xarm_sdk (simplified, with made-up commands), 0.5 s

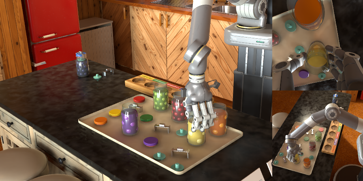R 717 44 95, 0 0 -100, 54 84 0, 66, tips 0 -47 175, 30 32 177, 0 43 178, -30 31 177. Base. Camera 1980 683 816, -75 -55 -38, -57 82 -5
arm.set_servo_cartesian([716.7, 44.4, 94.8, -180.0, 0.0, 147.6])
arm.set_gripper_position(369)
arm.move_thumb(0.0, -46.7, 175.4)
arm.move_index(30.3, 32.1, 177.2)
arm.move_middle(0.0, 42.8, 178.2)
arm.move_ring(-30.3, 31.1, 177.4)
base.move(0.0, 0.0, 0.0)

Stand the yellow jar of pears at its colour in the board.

arm.set_servo_cartesian([713.2, 39.6, 173.7, -179.9, 0.0, 147.6])
arm.set_gripper_position(287)
arm.move_thumb(0.0, -11.7, 165.4)
arm.move_index(30.3, 14.3, 172.3)
arm.move_middle(0.0, 12.7, 171.1)
arm.move_ring(-30.3, 16.0, 173.3)
base.move(0.1, 0.0, 0.0)
